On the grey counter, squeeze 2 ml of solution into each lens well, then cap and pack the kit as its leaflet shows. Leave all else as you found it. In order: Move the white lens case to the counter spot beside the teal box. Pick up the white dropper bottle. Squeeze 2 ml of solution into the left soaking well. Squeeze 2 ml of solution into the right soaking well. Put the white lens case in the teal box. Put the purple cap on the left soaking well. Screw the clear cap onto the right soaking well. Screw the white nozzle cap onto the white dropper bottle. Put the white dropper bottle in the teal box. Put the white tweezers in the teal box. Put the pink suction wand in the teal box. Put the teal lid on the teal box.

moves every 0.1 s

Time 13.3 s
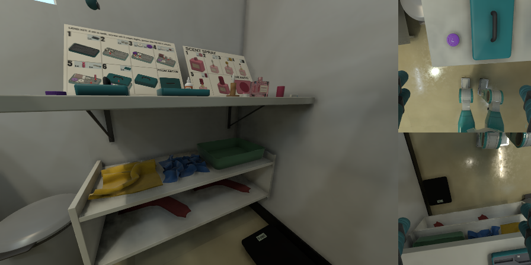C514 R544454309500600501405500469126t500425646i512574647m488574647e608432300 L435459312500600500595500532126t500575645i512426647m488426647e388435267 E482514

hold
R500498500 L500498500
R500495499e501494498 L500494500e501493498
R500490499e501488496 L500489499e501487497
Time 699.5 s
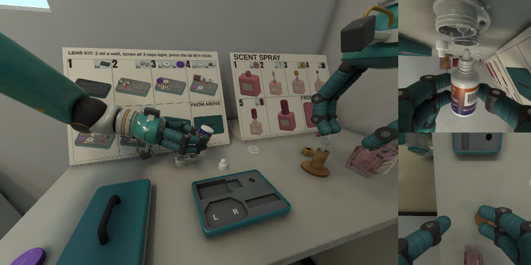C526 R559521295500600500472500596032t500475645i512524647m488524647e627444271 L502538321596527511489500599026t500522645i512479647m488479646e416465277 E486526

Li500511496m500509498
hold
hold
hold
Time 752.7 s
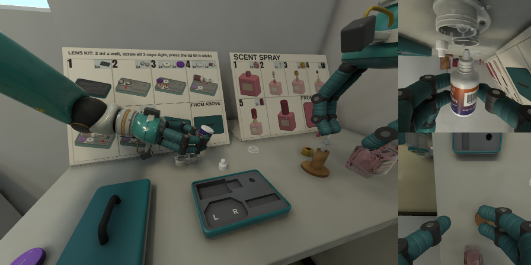C526 R559521295500600500472500596032t500475645i512524647m488524647e627444271 L502538321596527511489500599026t500521645i512479646m488478646e416465277 E486526

hold
hold
hold
hold
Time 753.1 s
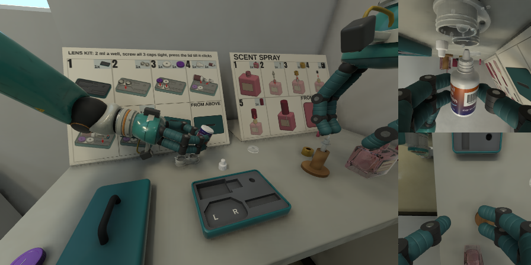C526 R559521295500600500472500596032t500475645i512524647m488524647e627444271 L502538321596527511489500599026t500521645i512479646m488478646e416465277 E486526

hold
hold
hold
hold
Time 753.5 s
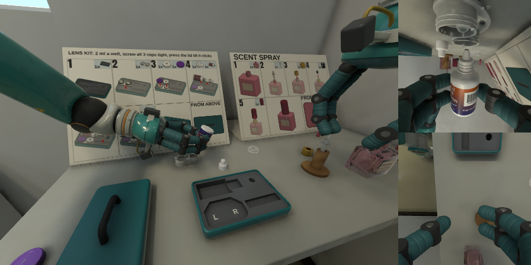C526 R559521295500600500472500596032t500475645i512524647m488524647e627444271 L502538321596527511489500599026t500521645i512479646m488478646e416465277 E486526

hold
hold
hold
hold
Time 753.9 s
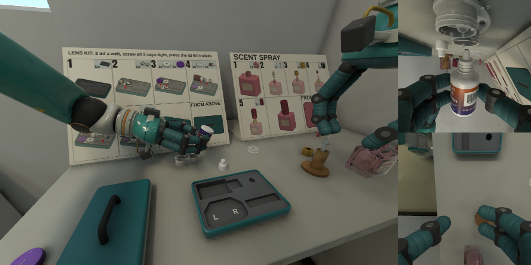C526 R559521295500600500472500596032t500475645i512524647m488524647e627444271 L502538321596527511489500599026t500521645i512479646m488478646e416465277 E486526

hold
hold
hold
hold
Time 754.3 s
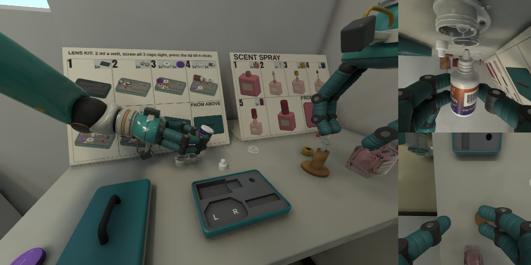C526 R559521295500600500472500596032t500475645i512524647m488524647e627444271 L502538321596527511489500599026t500521645i512479646m488478646e416465277 E486526

hold
hold
hold
hold
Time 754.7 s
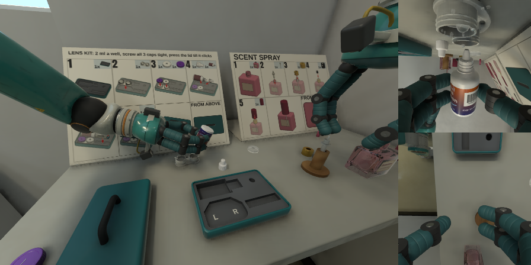C526 R559521295500600500472500596032t500475645i512524647m488524647e627444271 L502538321596527511489500599026t500521645i512479646m488478646e416465277 E486526

hold
hold
hold
hold
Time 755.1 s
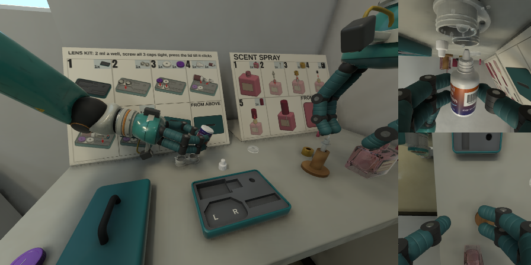C526 R559521295500600500472500596032t500475645i512524647m488524647e627444271 L502538321596527511489500599026t500521645i512479646m488478646e416465277 E486526

hold
hold
hold
hold
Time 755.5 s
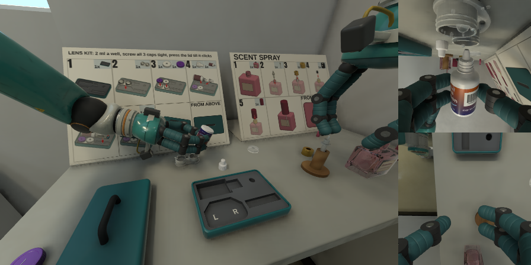C526 R559521295500600500472500596032t500475645i512524647m488524647e627444271 L502538321596527511489500599026t500521645i512479646m488478646e416465277 E486526

hold
hold
hold
hold
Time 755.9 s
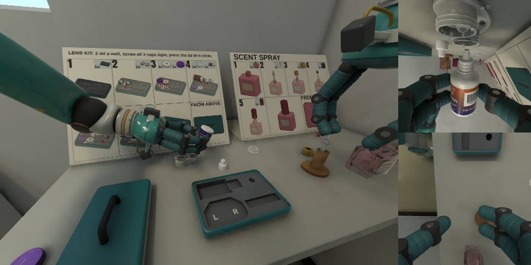C526 R559521295500600500472500596032t500475645i512524647m488524647e627444271 L502538321596527511489500599026t500521645i512479646m488478646e416465277 E486526

hold
hold
hold
hold
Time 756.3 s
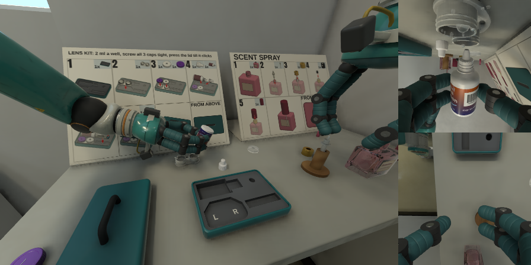C526 R559521295500600500472500596032t500475645i512524647m488524647e627444271 L502538321596527511489500599026t500521645i512479646m488478646e416465277 E486526

hold
hold
hold
hold
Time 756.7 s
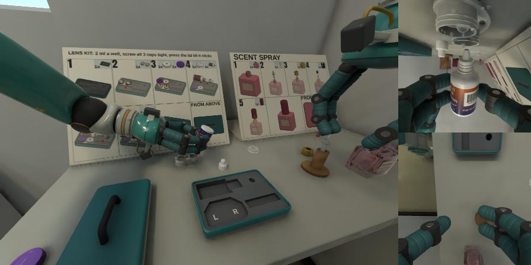C526 R559521295500600500472500596032t500475645i512524647m488524647e627444271 L502538321596527511489500599026t500521645i512479646m488478646e416465277 E486526

hold
hold
hold
hold
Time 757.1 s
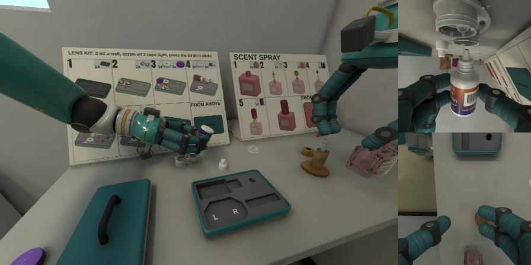C526 R559521295500600500472500596032t500475645i512524647m488524647e627444271 L502538321596527511489500599026t500521645i512479646m488478646e416465277 E486526

hold
hold
hold
hold
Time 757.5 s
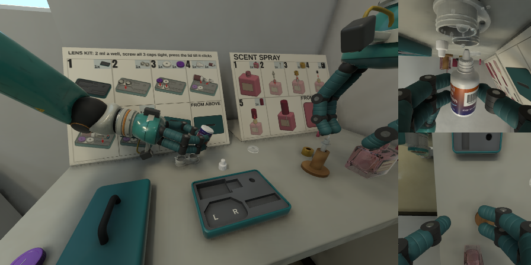C526 R559521295500600500472500596032t500475645i512524647m488524647e627444271 L502538321596527511489500599026t500521645i512479646m488478646e416465277 E486526

hold
hold
hold
hold
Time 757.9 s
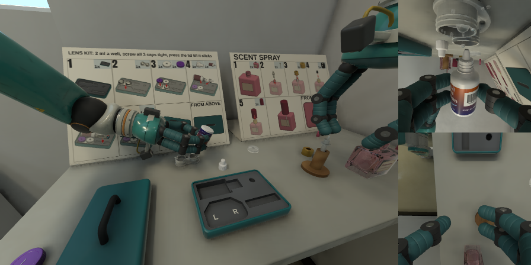C526 R559521295500600500472500596032t500475645i512524647m488524647e627444271 L502538321596527511489500599026t500521645i512479646m488478646e416465277 E486526

hold
hold
hold
hold
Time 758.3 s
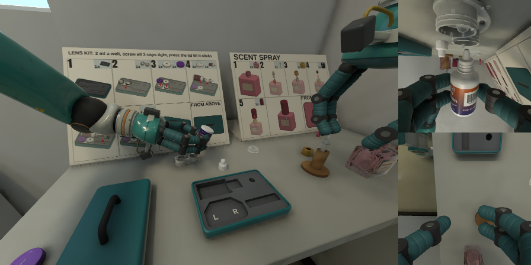C526 R559521295500600500472500596032t500475645i512524647m488524647e627444271 L502538321596527511489500599026t500521645i512479646m488478646e416465277 E486526

hold
hold
hold
hold
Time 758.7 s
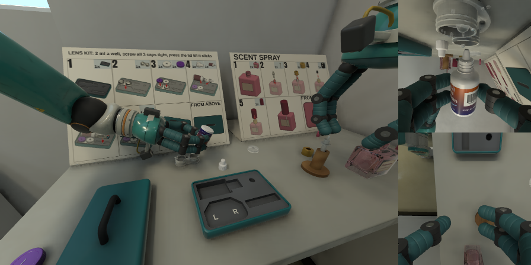C526 R559521295500600500472500596032t500475645i512524647m488524647e627444271 L502538321596527511489500599026t500521645i512479646m488478646e416465277 E486526

hold
hold
hold
hold
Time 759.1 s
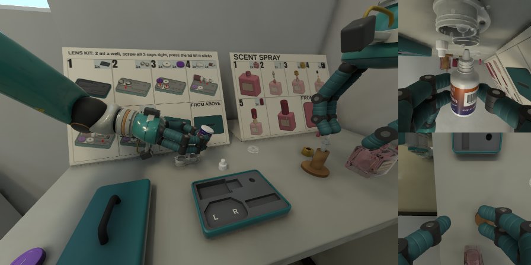C526 R559521295500600500472500596032t500475645i512524647m488524647e627444271 L502538321596527511489500599026t500521645i512479646m488478646e416465277 E486526

hold
hold
hold
hold
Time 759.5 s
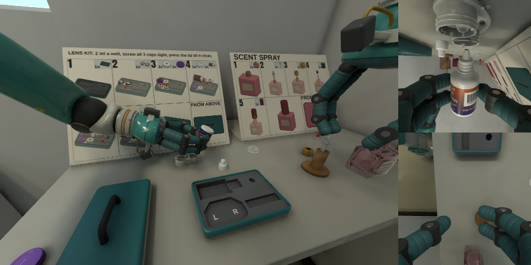C526 R559521295500600500472500596032t500475645i512524647m488524647e627444271 L502538321596527511489500599026t500521645i512479646m488478646e416465277 E486526

hold
hold
Lt500488496i500510497m500511497
hold
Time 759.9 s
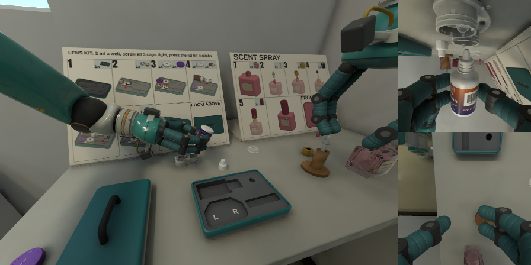C526 R559521295500600500472500596032t500475645i512524647m488524647e627444271 L502538321596527511489500599026t500521645i512479646m488479646e416465277 E486526

hold
hold
hold
hold
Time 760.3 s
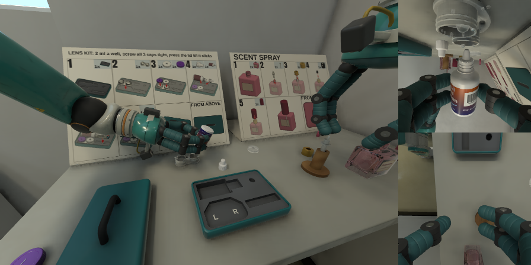C526 R559521295500600500472500596032t500475645i512524647m488524647e627444271 L502538321596527511489500599026t500521645i512479646m488479646e416465277 E486526

hold
hold
hold
hold
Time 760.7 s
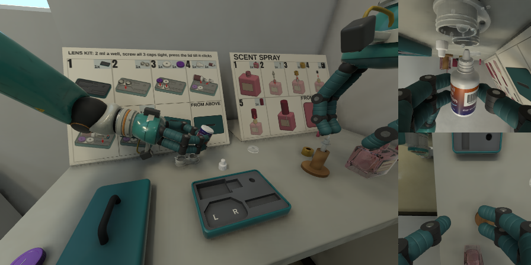C526 R559521295500600500472500596032t500475645i512524647m488524647e627444271 L502538321596527511489500599026t500521645i512479646m488479646e416465277 E486526

hold
hold
hold
hold
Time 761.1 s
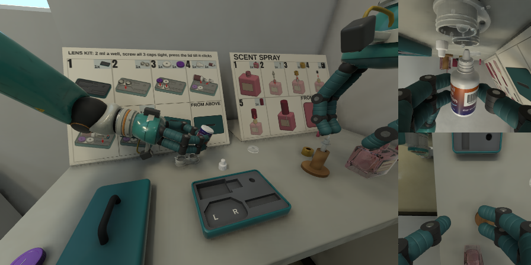C526 R559521295500600500472500596032t500475645i512524647m488524647e627444271 L502538321596527511489500599026t500521645i512479646m488479646e416465277 E486526

hold
hold
hold
hold
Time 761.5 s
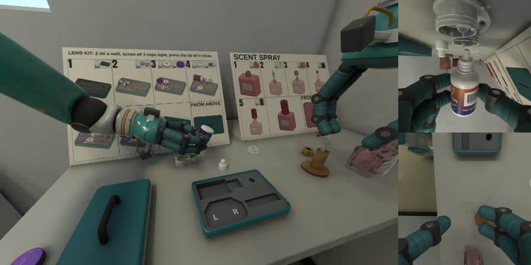C526 R559521295500600500472500596032t500475645i512524647m488524647e627444271 L502538321596527511489500599026t500521645i512479646m488479646e416465277 E486526

hold
hold
hold
hold
